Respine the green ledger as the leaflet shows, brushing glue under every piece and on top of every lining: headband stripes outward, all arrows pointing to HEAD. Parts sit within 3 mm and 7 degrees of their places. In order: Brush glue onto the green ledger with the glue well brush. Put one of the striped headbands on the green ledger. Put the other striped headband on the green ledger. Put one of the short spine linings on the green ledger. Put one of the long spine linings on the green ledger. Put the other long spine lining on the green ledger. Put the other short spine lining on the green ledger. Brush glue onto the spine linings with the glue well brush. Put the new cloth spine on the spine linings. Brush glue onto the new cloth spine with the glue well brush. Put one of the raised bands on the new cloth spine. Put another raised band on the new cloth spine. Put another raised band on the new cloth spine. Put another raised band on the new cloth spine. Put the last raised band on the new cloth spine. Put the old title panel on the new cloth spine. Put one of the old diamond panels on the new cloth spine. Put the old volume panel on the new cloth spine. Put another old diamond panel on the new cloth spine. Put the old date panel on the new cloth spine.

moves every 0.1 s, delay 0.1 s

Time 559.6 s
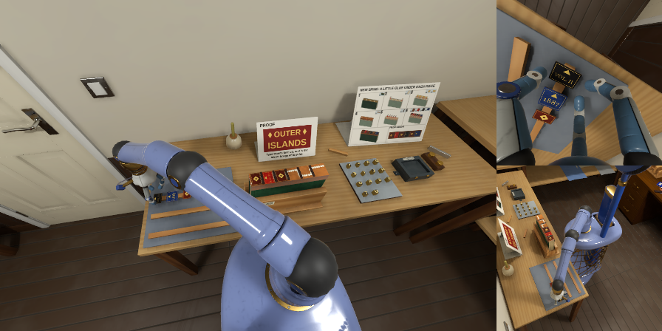C554 R397686354500600500484500599051t500438647i516509647m484510647e463597316 E490554

hold
hold
hold
hold
hold
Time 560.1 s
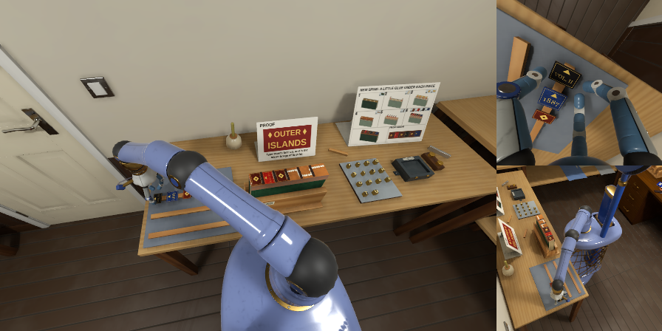C554 R397686354500600500484500599044t500438647i512507647m489507647e463596316 E490554

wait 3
R501507500t500499500
R502514500
R501516500t500499500
R501513500t500499500
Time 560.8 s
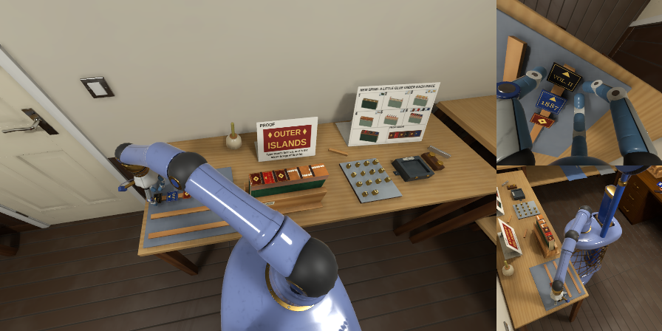C554 R398690354500600500484500599044t500437647i512507647m489507647e463598316 E490554

R500508499
hold
hold
hold
Rt500505500
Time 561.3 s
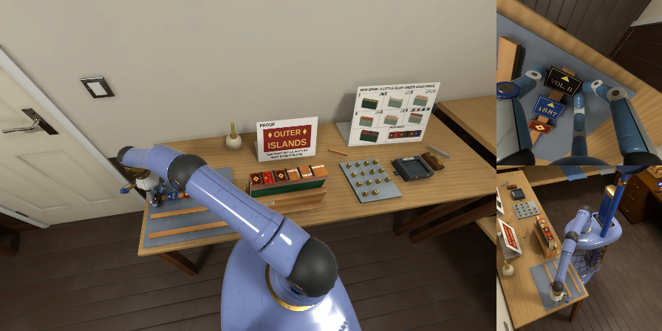C554 R398693354500600500484500599045t500437647i512507647m489507647e463600316 E490554

hold
Rt500505500
Rt500504500
Rt500504500
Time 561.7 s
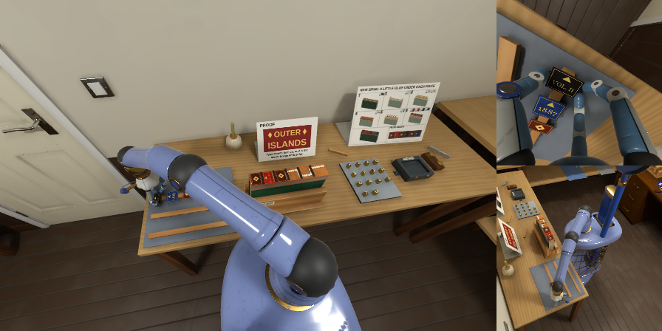C554 R398693354500600500484500599041t500442647i512507647m489507647e463600316 E490554

Rt500505500
Rt500505500i499499499m499499500
Rt500505500i499498499
Rt500505500i499497499m499498500
hold
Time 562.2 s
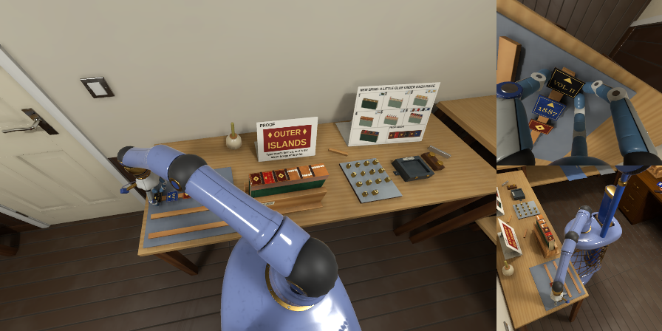C554 R398693354500600500484500599040t500445647i512508647m488508647e463600316 E490554

Rm501497499
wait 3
R500498500
R500492500
R502486500
R509482500
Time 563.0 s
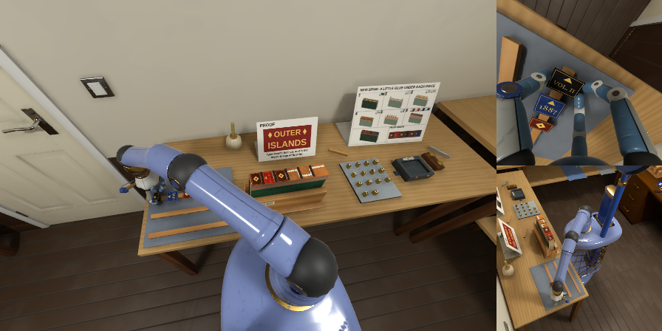C554 R398691354500600500484500599040t500445647i512508647m488508647e463599316 E490554

R517481501
R523482501
R525483500
R526484499
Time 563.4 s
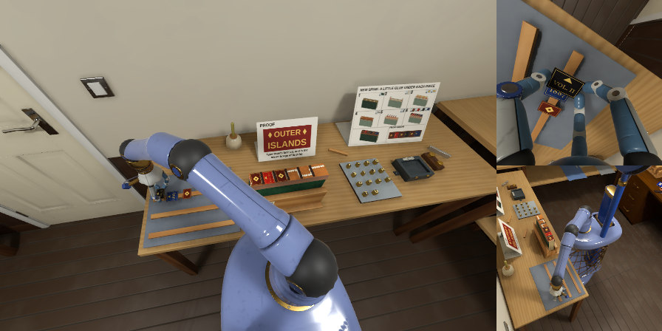C554 R405684354500600500484500599040t500445647i512508647m488508647e467588317 E490554

R526484500
R526485501
R525485501
R525485500
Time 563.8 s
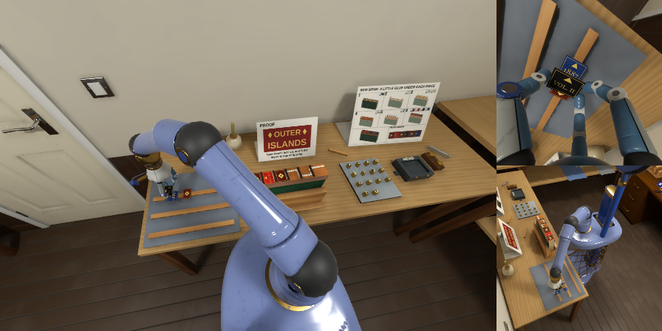C554 R416677354499600500484500599040t500445647i512508647m488508647e474575317 E490554

R525484500
R526484500
R526485500
R525485500
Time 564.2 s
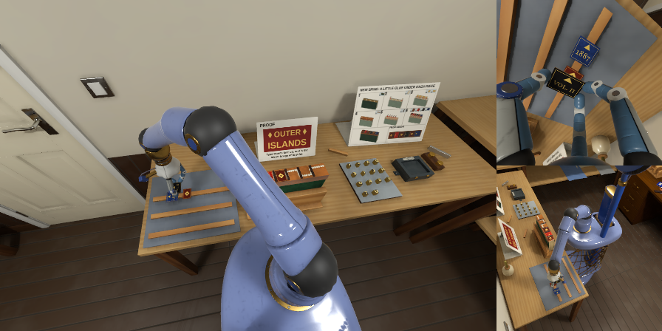C554 R426671354499600500484500599040t500445647i512508647m488508647e481565316 E490554

R525485500
R525484500
R526485500
R525485500
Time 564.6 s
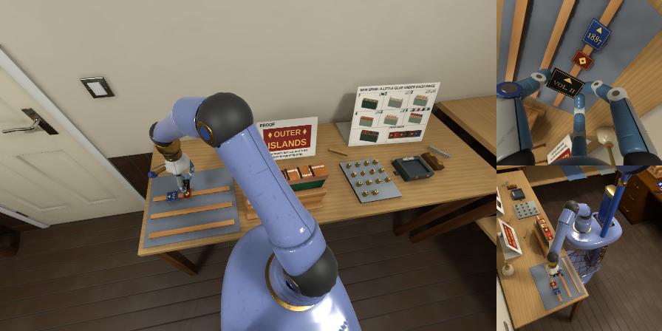C554 R437665354499600500484500599040t500445647i512508647m488508647e489557314 E490554

R525485501
R525485500
R526485500
R526485500
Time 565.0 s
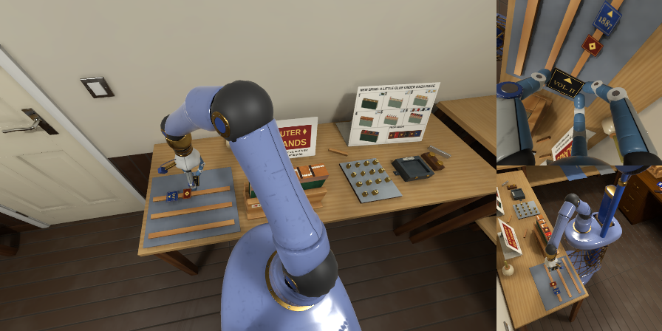C554 R447659354500600500483500599040t500445647i512508647m488508647e496550311 E490554

R526485501
R525484500500501500500
R525484500
R525485500
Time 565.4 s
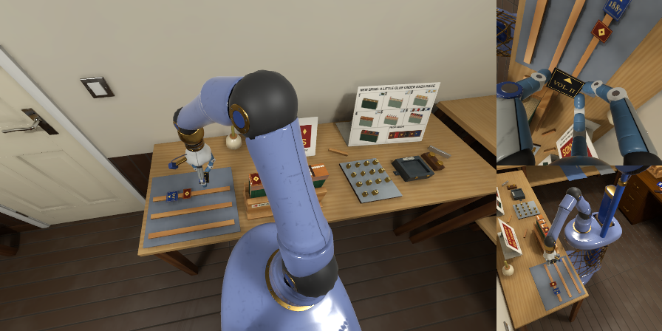C554 R458652354499600501484499599040t500445647i512508647m488508647e504544307 E490554

R525485501
R525485501
R526485500
R526486500
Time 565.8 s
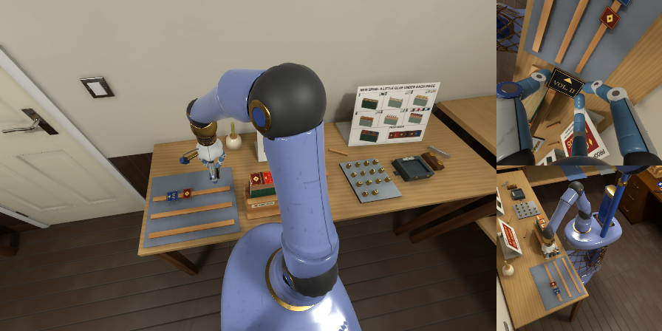C554 R468646355499600501484499599040t500445647i512508647m488508647e511540302 E490554

R526486500
R527487500
R527489500
R528491500
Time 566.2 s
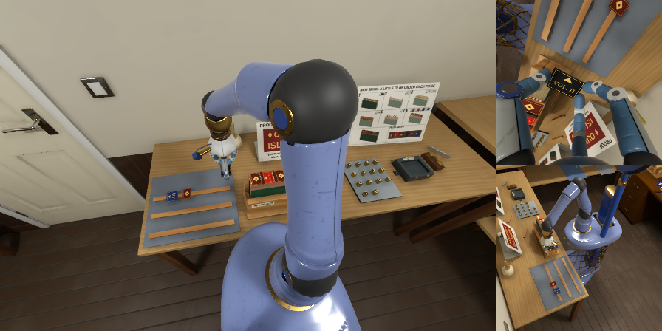C554 R480640354499600501484499599040t500445647i512508647m488508647e517536297 E490554

R528493501
R529494501
R529496501
R529498500
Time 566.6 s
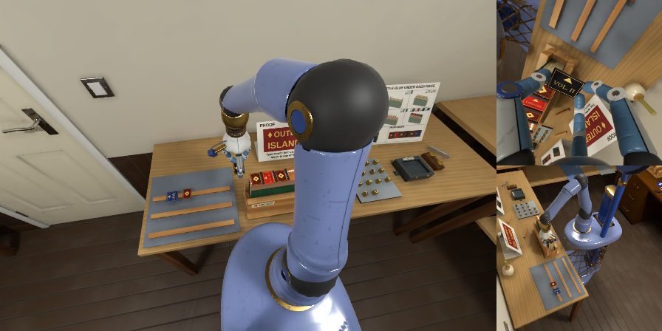C554 R492638355499600501484499599040t500445647i512508647m488508647e521534292 E490554

R529499500
R530499500
R530500500
R529500500
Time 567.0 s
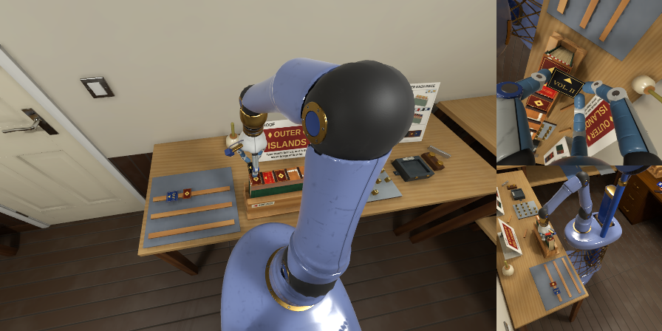C554 R504637355499600501484499599040t500445647i512508647m488508647e525533289 E490554

R529500500
R529499500499501500500
R530499500
R530500501
